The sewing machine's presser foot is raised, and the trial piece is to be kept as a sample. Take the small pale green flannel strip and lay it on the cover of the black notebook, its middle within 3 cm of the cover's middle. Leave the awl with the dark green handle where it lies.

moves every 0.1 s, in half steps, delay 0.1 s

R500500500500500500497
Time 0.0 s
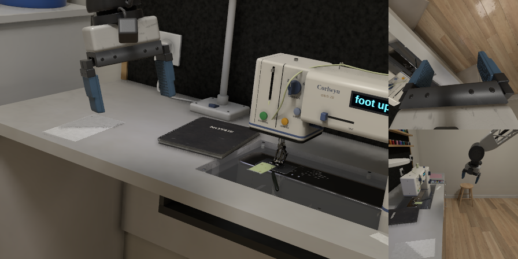C517 R485561472525596490411519459094e357424419

R503502505500496498500
R511502514496488493490
R520504524495480487500
R526506533492474483489
R530508536492470481500
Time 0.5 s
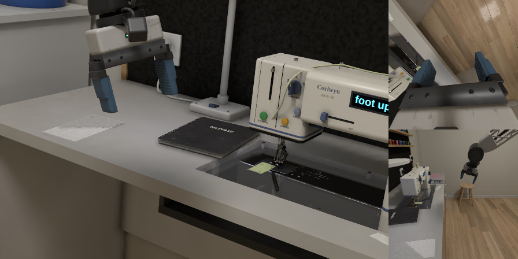C517 R487562475532594490417523449078e357425420

R533508538492468481494
R531508540494468481500
R529510541494468481494
R531510540492466481500
R531512540492466481494
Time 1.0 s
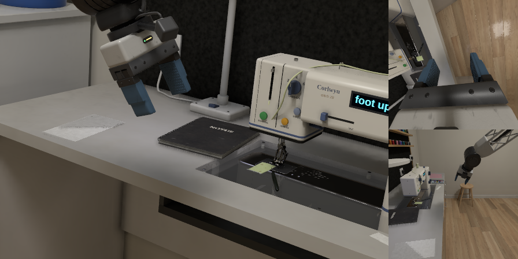C517 R496564486549587496440530426066e360428425

R531512540494468481500
R529512541494468483493
R530514543492466483500
R530516543492466483494
R530516543492466483500
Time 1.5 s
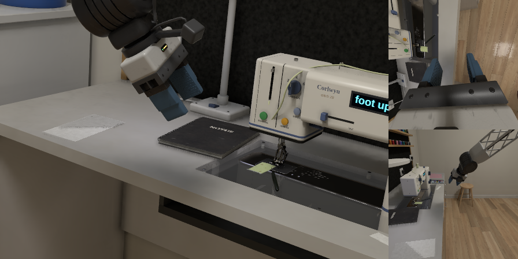C517 R504568497562578507470532410048e365433429

R530518543493466485494
R530518543493466485500
R530520543493466485494
R530522543493464487500
R530524543493464487494
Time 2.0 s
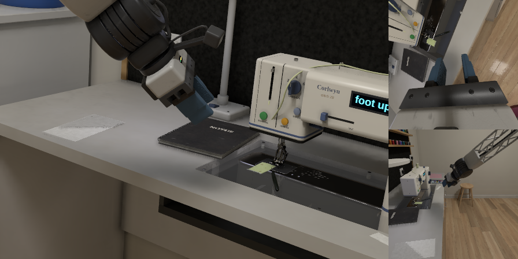C517 R512572508567571521503526404035e371441434

R530524543491464488500
R530526543491466488493
R530528543492466490500
R528530543492464490500
R528532543492464490500
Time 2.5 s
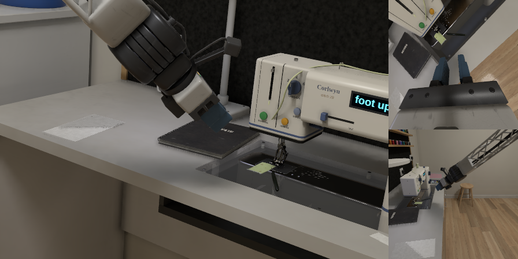C517 R519580520565567537536517408022e378451438

R528534543492464490500
R528536543490464492500
R528538543490464492500
R525538540492466493500
R522534534493472495500
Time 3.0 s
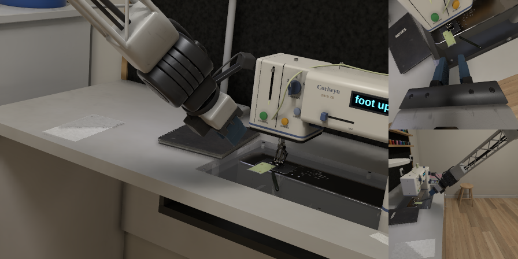C517 R526589531555566551565505424022e390460443

R516526527493478497500
R512522520495482497500
R508512510
R503506505500496500500
hold
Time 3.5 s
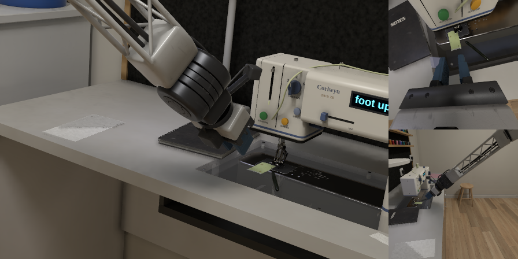C517 R530595537548567556576500435022e397466447

hold
hold
R513508512502500498500
R526520527505502495500
R540534543509502492500
R547536549510502492500
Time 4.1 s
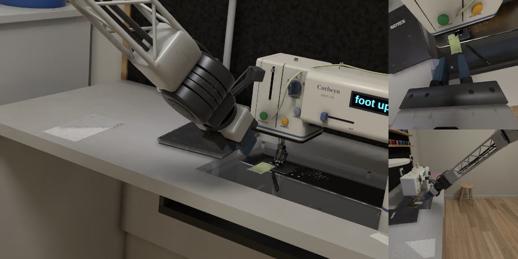C517 R532597539549565557576500435022e399470448

R540534543509502492500
R527526529507502494500
R514522516
R508518507
R502516502
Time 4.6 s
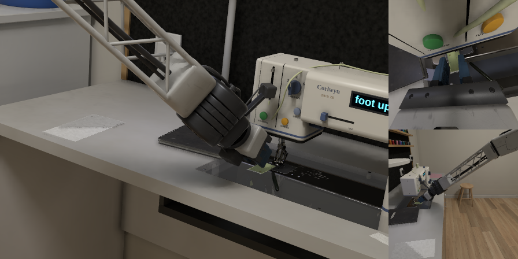C517 R541605548553559561575501434022e404486453

R500514500
R500510500
hold
R500508500500500500490
R500508500500500500490
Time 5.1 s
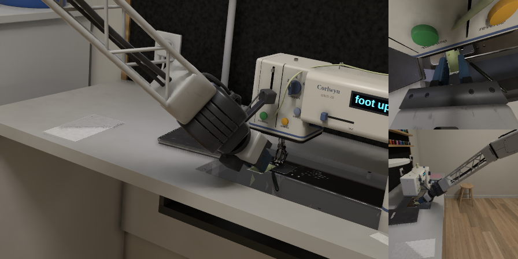C517 R541607549554559561575500434022e404488453

R500506500500500500490
hold
R500508500498500500490
R500508500498500500494
hold
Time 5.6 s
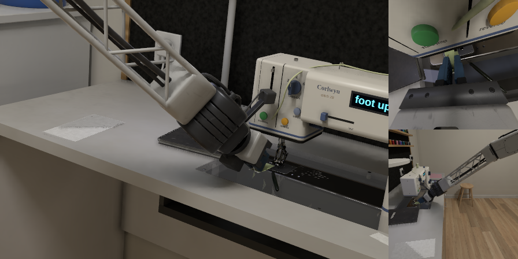C517 R541607549554559561575500434003e404488453

R498506500500500502495
hold
hold
hold
R497500497
R492492491
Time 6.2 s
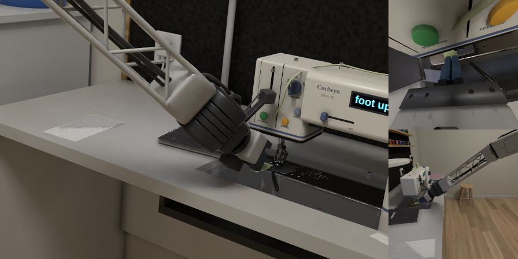C517 R541607549554559561575500434002e404488453

R484486483
R477482478
R469478480
R464474485
R466468493
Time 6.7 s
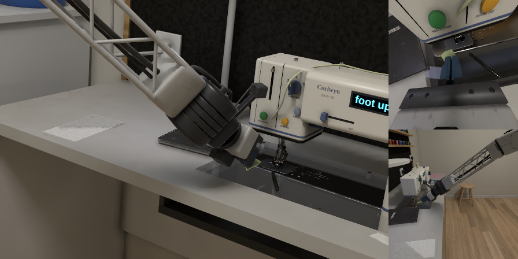C517 R535603544554559561575500434002e400483450

R471472498
R482482502
hold
hold
hold
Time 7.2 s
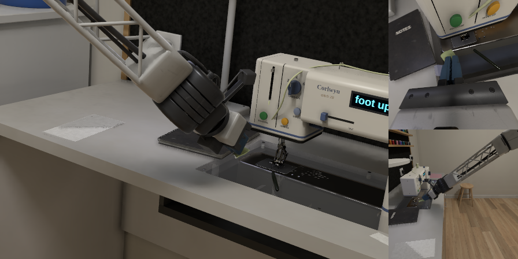C517 R530598544553559561575500434002e395477448

hold
hold
hold
R484496514500498500500
R468492531498496500500
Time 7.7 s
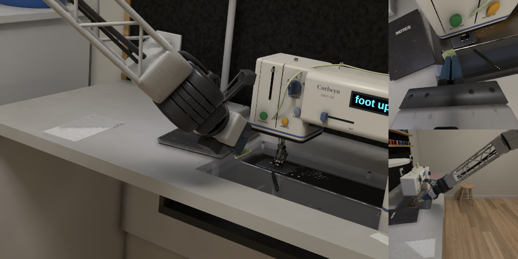C517 R530598544553559561575500434002e395477448

R459488556497494503500
R459488576497492503500
R464492590497492503500
R473498592497492503500
R479504592497492503500
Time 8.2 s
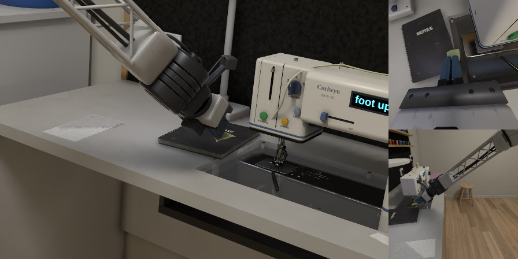C517 R521595562549562562579500438002e392474456

R483510592497492503500
R488514580497492503500
R492520567498494502500
R496524550498494502500
R497524533498494502500
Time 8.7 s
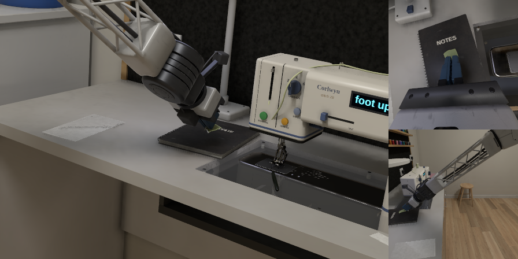C517 R517599583543564563583500444002e395477469

R498520519498496500500
R498516511
R499508504500498500500
R500504502
hold
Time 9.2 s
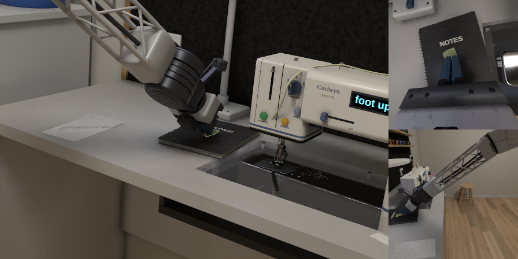C517 R517603586541565564584500446002e397481473

hold
hold
R500500500500500500540
hold
hold
hold
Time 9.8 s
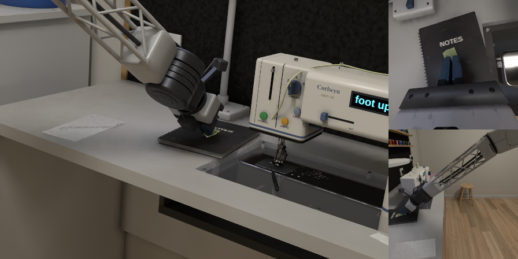C517 R517603586541565564584500446009e397481473

hold
hold
R500490498500500500518
R497474495
R491454488500500500525
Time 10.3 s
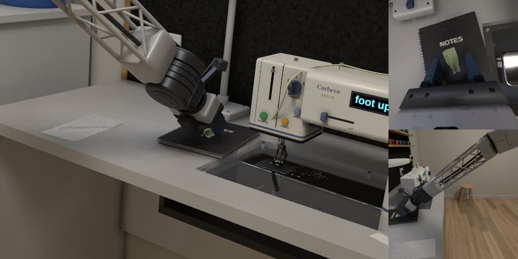C517 R517603586541565564584500446055e397481473

R485444477
R475438460500500500521
R466436444
R460440437
R460448437
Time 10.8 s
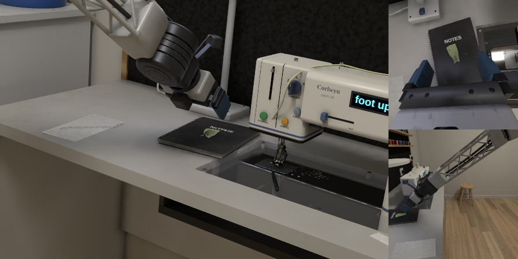C517 R512589578541565564584500446094e390467466

R471468451
R486484474
hold
R500498500
hold
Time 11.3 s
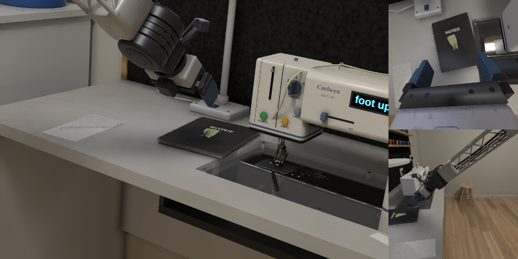C517 R505581568541565564584500446094e384458458

hold
hold
hold
hold
hold
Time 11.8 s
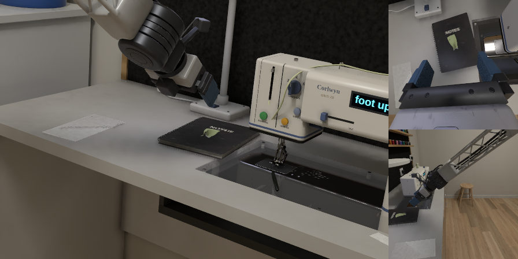C517 R506581568541565564584500446094e384458458

hold
hold
hold
hold
hold
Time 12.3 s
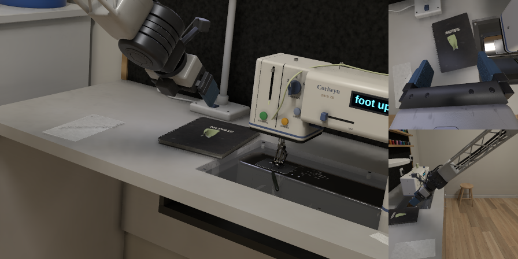C517 R506581568541565564584500446094e384458458

done
